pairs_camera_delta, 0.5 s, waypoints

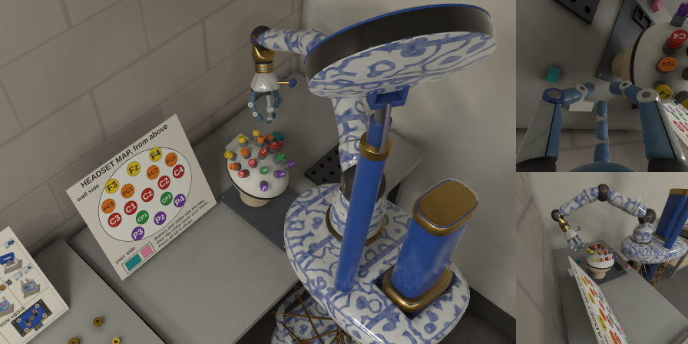R 29 -176 1919, 6 91 41, -75 31 -59, 26, tips 0 -21 146, 18 10 146, -18 10 146. Base. Camera 2331, -1 -61 -79

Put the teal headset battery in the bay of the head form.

position x=+33 y=+24 z=+105 rotation rx=+19.6 ry=-22.2 rz=-13.7 grip=+1 thumb thumb_x=+0 thumb_y=+0 thumb_z=+0 index index_x=+0 index_y=+0 index_z=+0 middle middle_x=+0 middle_y=+0 middle_z=+0 | base forward=+0 left=+0 turn_left=+0.0
